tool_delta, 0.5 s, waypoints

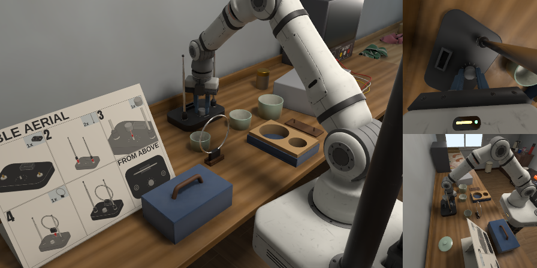R 2 606 1165, 0 100 1, 98 0 -21, 27. Camera 652, 0 52 85, 100 0 0

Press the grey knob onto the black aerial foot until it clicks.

R499500501501500500517
